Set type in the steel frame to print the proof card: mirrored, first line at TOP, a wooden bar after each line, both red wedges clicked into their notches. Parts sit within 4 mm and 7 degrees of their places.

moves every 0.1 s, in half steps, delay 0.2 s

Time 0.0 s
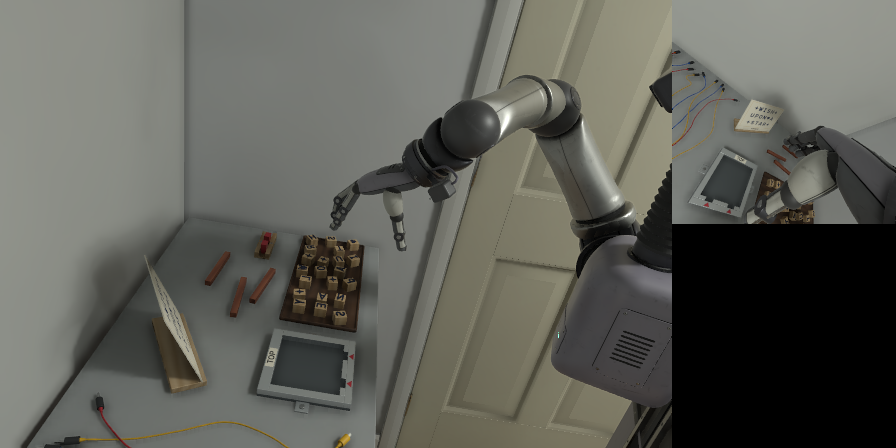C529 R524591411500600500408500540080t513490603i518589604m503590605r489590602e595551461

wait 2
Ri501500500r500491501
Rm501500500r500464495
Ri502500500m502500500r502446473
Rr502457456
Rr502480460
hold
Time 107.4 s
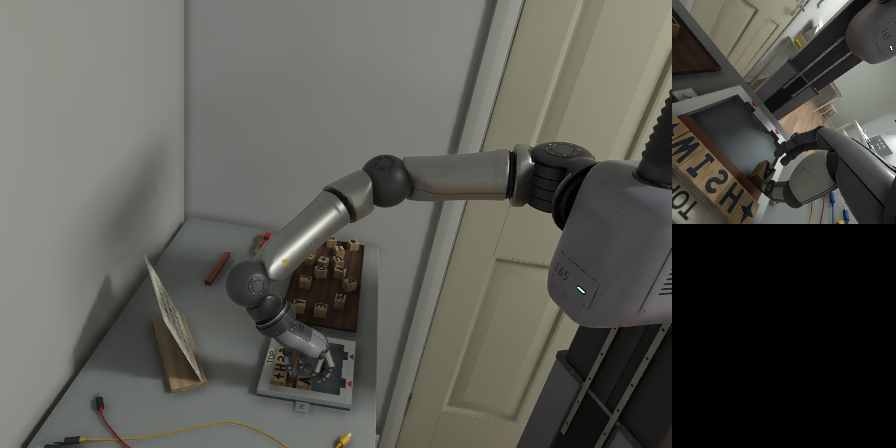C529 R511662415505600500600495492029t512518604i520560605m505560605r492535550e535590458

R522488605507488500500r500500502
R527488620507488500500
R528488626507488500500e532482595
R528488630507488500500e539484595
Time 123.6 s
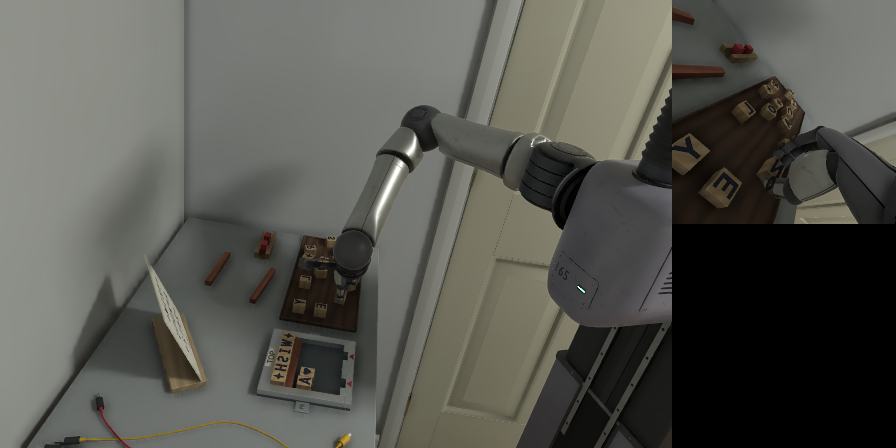C529 R526664477501600505515495599020t513523604i520557605m505556605r492534550e555578502

R493482473502462501500
R489490459502454501500r500501499
R486492448500452500500
R485492443500450500500e483500481
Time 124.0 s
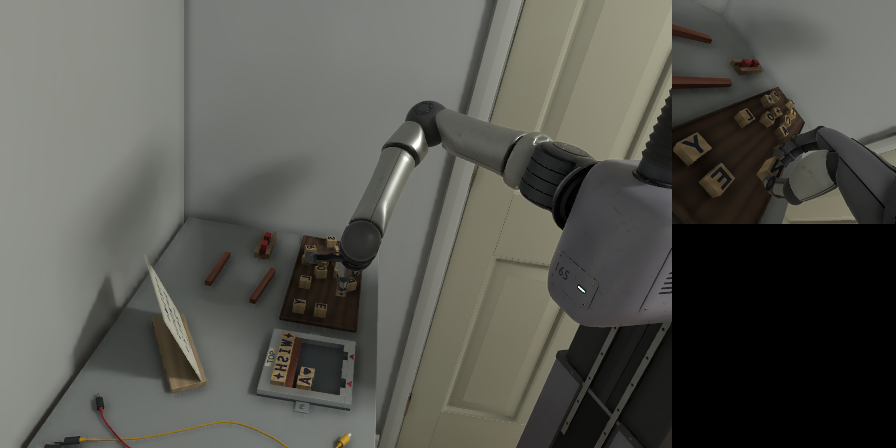C529 R525658475500600505501495600020t513523604i520556605m505556605r492534549e557577503

R484492440500450500500
R485492438500452500500r500501499
R484494437500452500500
R485496435499452502500
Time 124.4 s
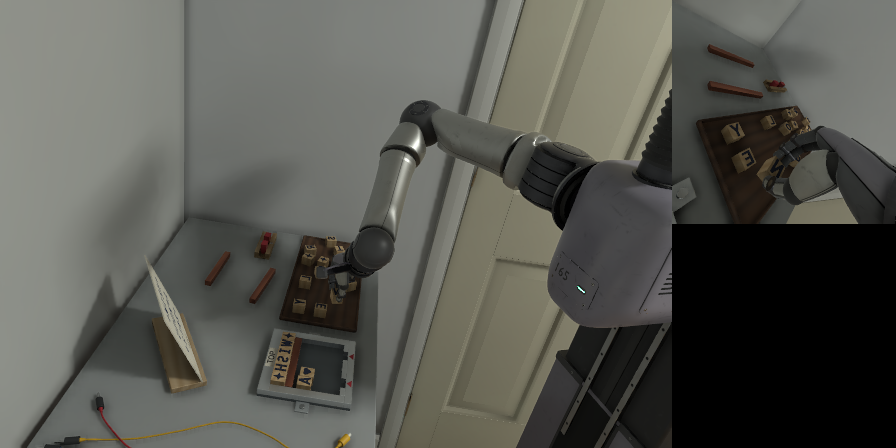C529 R523657467499600505476494597020t513523604i520556605m505556605r492535548e553576500

R484498437499450502500
R484498437500452500500
R484500437500452500500
R484502437500452500500
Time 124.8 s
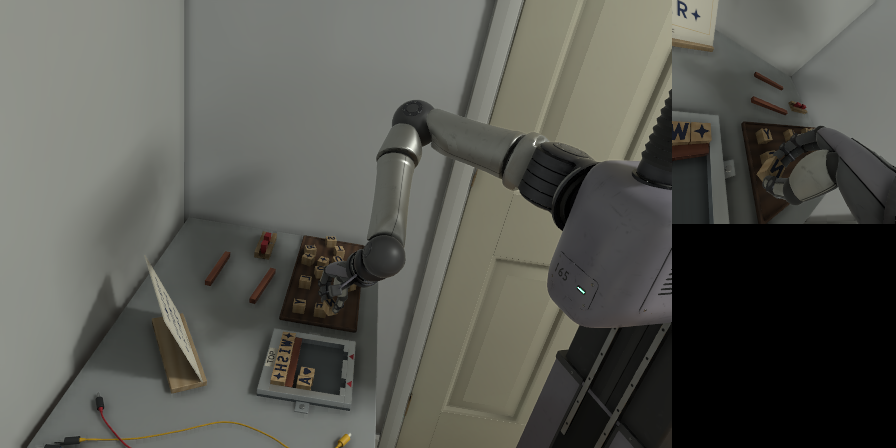C529 R519657455497600504446494584020t513523604i520556605m505556605r492536547e549575495

R484504437500450500500
R483504439500450500500
R484506440500450500500e488504481
R484508440500452500500e488504481
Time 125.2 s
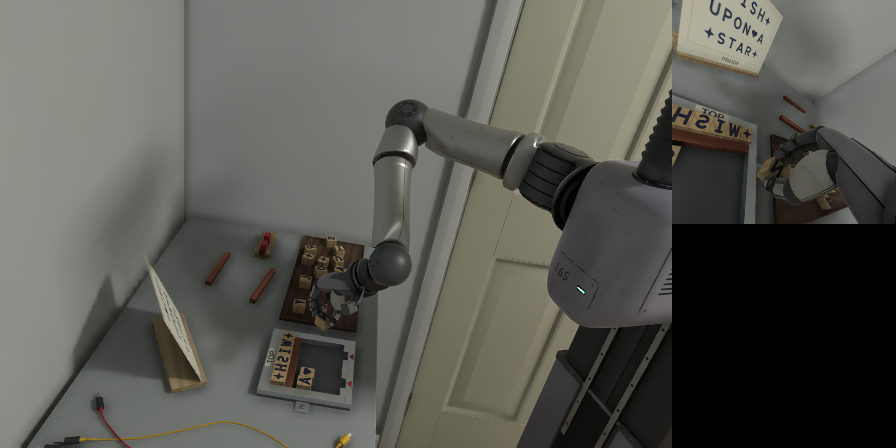C529 R516657444496600504424494565020t513523604i520556605m505556605r492536547e545574490

R484510440498452499500
R487508444497452501500
R489508452499452502500
R492506463500456500500
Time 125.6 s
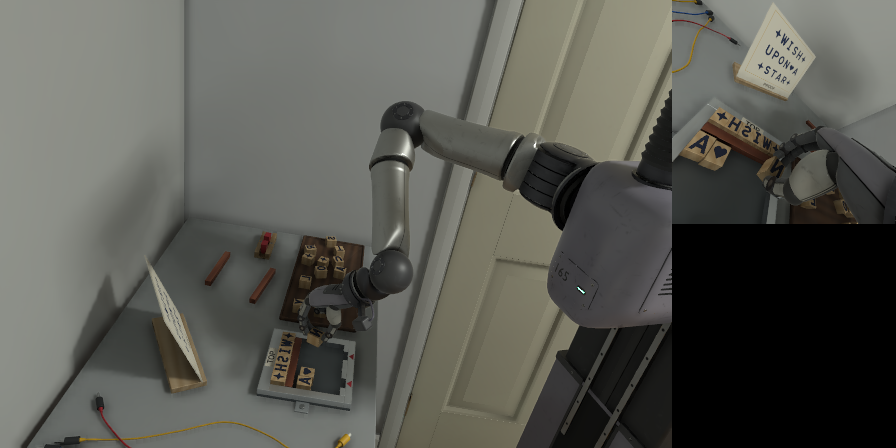C529 R513659434495600502409495540020t513523604i520556605m505556605r492536547e543574486

R495504474500464500500
R496502484500474500500
R499500490500484500500
R500498496500492500500
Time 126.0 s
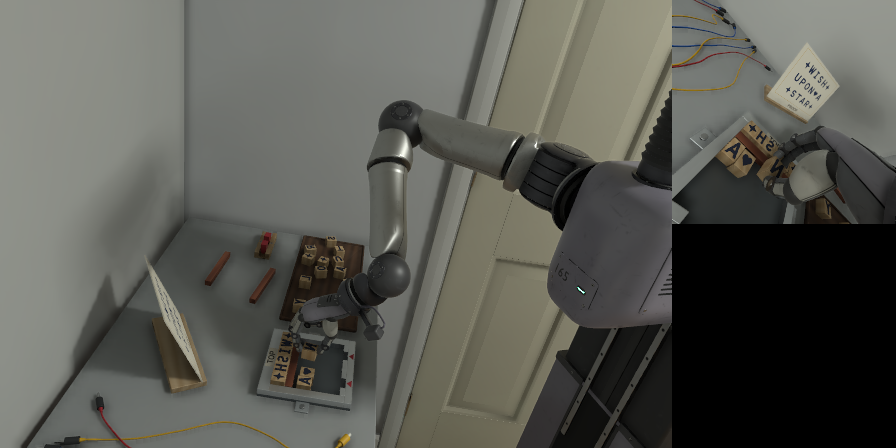C529 R511660427495600501401495515020t513523604i520556605m505556605r492536547e542573485

hold
hold
R501506498500496500500
R501512498500492500500
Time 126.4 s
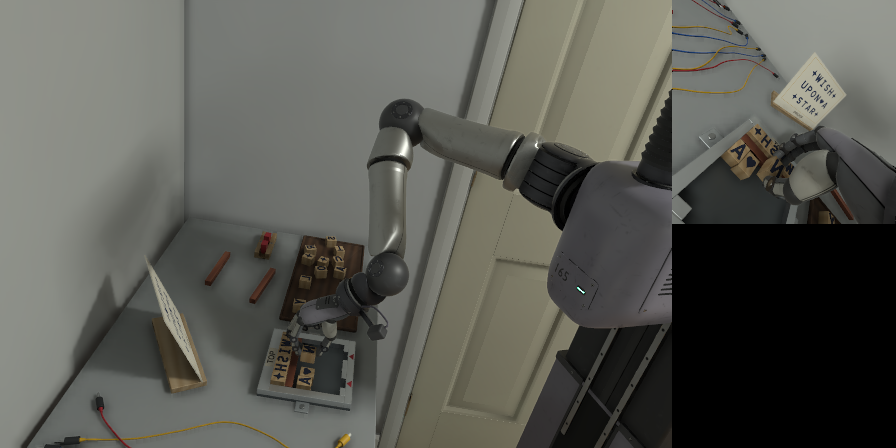C529 R511660426495600500400495508020t513523604i520556605m505556605r492536547e542573485

R501522498
R503528499
R502528497
R501524494
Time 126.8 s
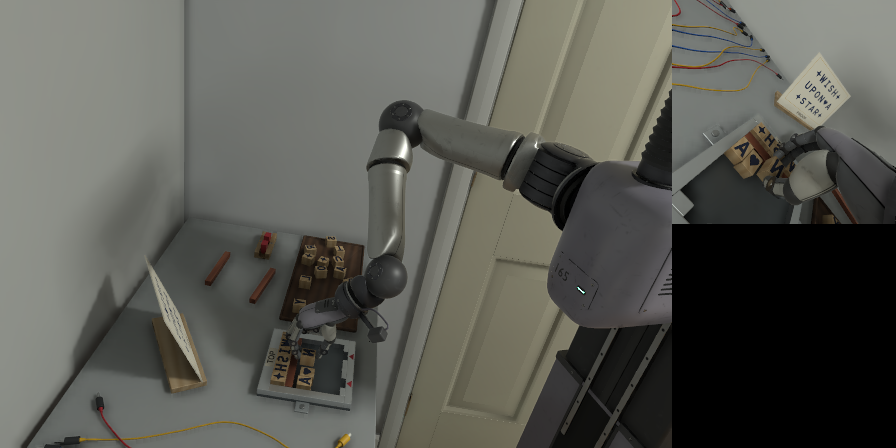C529 R511662426495600500400495505020t513523604i520556605m505556605r492536547e542574485

R502516492
R501508491t500506499i500497499m500497499
R501504494t500502500i500499500m500499500
Rt500499500i500501500m500501500
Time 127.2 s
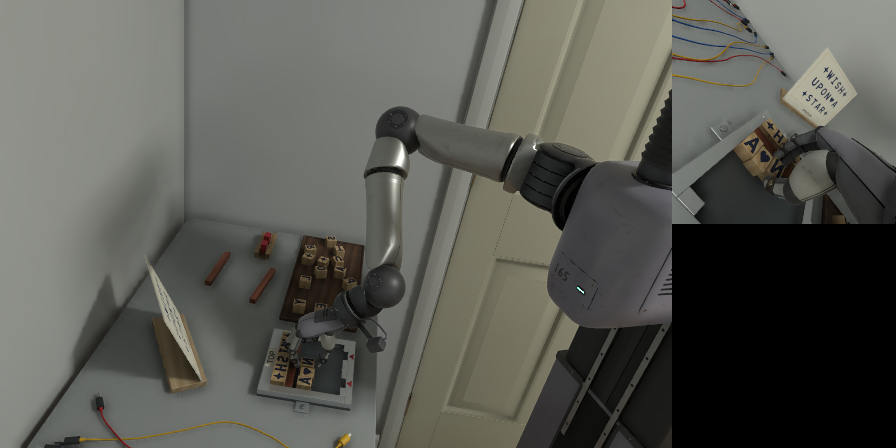C529 R511667425495600500400495504020t513523604i520556605m505556605r492536547e541576483

Rt501498500i500503500m500502500
R501498498i500503500m500503500
R501494498m500502500
R501488498t500499500
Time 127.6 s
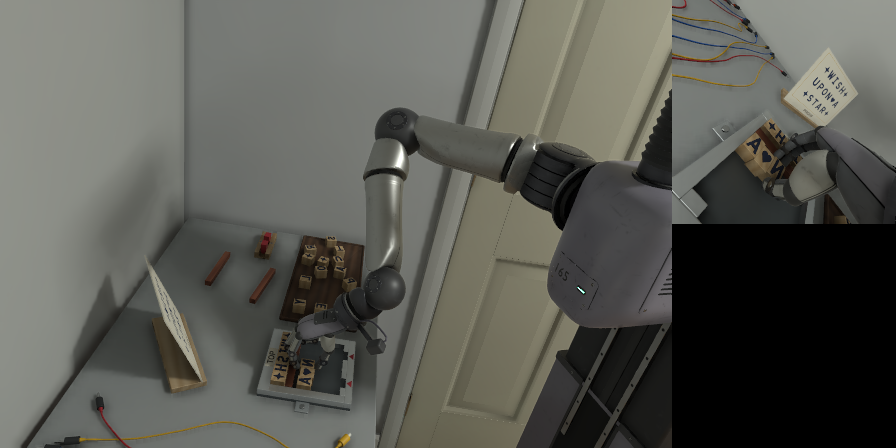C529 R511667425495600500400495504024t513521605i520558605m506557605r492536547e540576482

R501480498m500501500r500499502
R500474500t500499500m500502500r500499504
R501472505500498500500i500501500r500498505
R503472515500496500500t499499500m500501500r500499505e518490532
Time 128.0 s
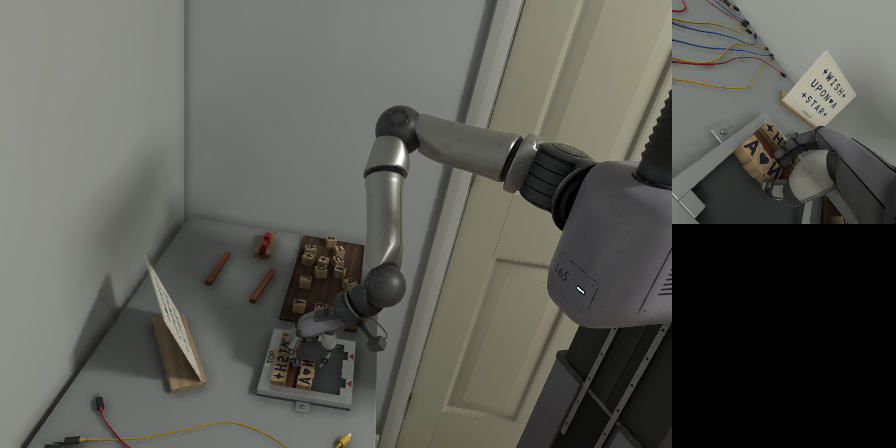C529 R511665425495600500400495504027t513520604i520559605m506559605r492535548e540575482

R503476534500492500500r500499504
R503480558500490500500r500500503
R505484586500488500500
R506484608500488500500
